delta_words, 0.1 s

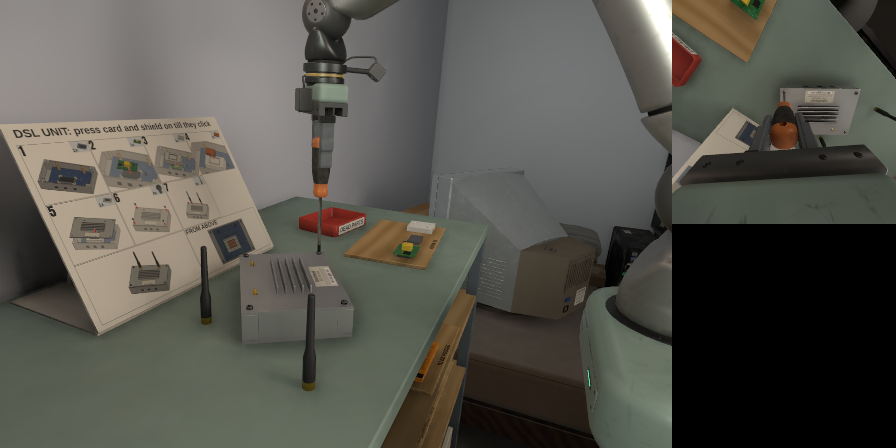R -20 105 761, 0 100 0, 31 0 -95, 31. Base. Camera 322, 1 28 96, 100 -4 0

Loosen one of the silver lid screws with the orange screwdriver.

R right 1 down 3 near 1 ccw 23 close 9
